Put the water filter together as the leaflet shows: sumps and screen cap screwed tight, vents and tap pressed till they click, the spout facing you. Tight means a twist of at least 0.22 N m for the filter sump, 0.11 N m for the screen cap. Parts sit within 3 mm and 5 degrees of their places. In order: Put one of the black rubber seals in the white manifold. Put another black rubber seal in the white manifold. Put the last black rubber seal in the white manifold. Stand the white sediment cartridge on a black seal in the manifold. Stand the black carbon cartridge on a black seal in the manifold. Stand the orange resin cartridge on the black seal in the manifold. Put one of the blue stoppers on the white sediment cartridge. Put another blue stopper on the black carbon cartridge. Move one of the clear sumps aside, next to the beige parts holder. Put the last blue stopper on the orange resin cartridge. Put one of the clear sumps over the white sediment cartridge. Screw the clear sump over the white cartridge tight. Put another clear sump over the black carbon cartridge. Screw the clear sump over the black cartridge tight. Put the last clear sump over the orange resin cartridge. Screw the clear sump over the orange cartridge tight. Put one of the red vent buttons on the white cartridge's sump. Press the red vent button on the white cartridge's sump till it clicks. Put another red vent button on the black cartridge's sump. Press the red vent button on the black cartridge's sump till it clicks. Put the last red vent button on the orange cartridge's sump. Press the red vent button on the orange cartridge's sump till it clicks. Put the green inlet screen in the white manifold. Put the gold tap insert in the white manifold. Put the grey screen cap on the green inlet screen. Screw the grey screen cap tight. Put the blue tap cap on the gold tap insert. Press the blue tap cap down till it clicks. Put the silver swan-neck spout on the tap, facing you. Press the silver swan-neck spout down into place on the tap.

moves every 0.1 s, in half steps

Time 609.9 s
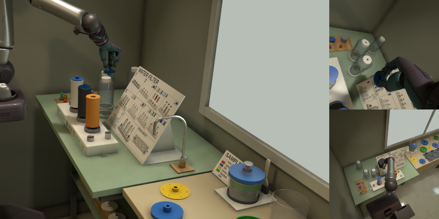C521 R451621686511599498549496587008t515534625i523557625m506558626r490543556l478541551e352539666

R469506349500488500500t501514495i499494498m500493497e513500496
R470506348500490500500
R471508350499490502500t501513496
R471510355499492502500
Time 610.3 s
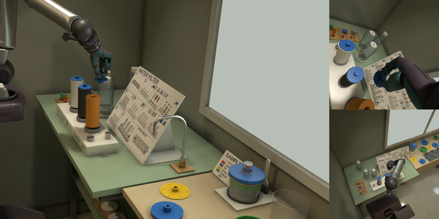C521 R445622656511599499542496591008t515535625i524557625m507558626r490543556l478541551e356540665

R474516366499492502500
R479526395
R484532429500496500500t501512496i499495498
R491526464t500511497i499495499m499494497
